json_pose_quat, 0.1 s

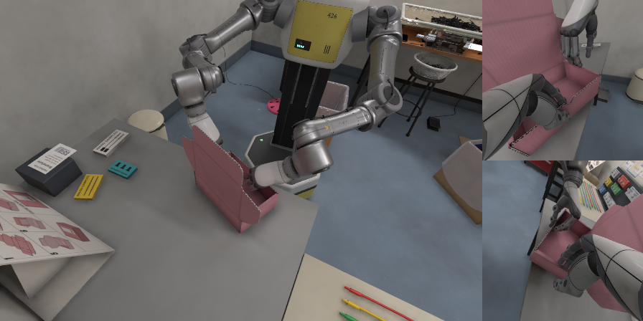R 743 -211 897, -9 -15 -99, 51 84 -17, 32, tips 15 29 134, 25 78 137, 6 77 138, -12 73 131. L 754 -41 847, -31 -28 -91, -62 78 -3, 0, tips 18 -44 133, 24 -60 135, 6 -55 134, -11 -54 131. Base. Camera 1254 48 1484, -65 -19 -74, -34 94 6
{"right": {"position": [0.743, -0.211, 0.897], "rotation": [0.023, -0.267, -0.960, 0.082], "gripper": 0.032, "thumb": [0.015, 0.029, 0.134], "index": [0.025, 0.078, 0.137], "middle": [0.006, 0.077, 0.138], "ring": [-0.012, 0.073, 0.131]}, "left": {"position": [0.754, -0.041, 0.847], "rotation": [0.199, 0.321, -0.922, 0.083], "gripper": 0.000, "thumb": [0.018, -0.044, 0.133], "index": [0.024, -0.060, 0.135], "middle": [0.006, -0.055, 0.134], "ring": [-0.011, -0.054, 0.131]}, "base": [0.000, 0.000, 0.000]}

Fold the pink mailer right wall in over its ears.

{"right": {"position": [0.728, -0.217, 0.918], "rotation": [0.036, -0.274, -0.959, 0.063], "gripper": 0.046, "thumb": [0.014, 0.023, 0.134], "index": [0.026, 0.091, 0.137], "middle": [0.006, 0.084, 0.138], "ring": [-0.012, 0.079, 0.131]}, "left": {"position": [0.753, -0.041, 0.840], "rotation": [0.200, 0.320, -0.923, 0.080], "thumb": [0.009, -0.070, 0.121], "index": [0.022, -0.042, 0.126], "middle": [0.006, -0.046, 0.130], "ring": [-0.011, -0.055, 0.131]}, "base": [0.000, 0.000, 0.001]}
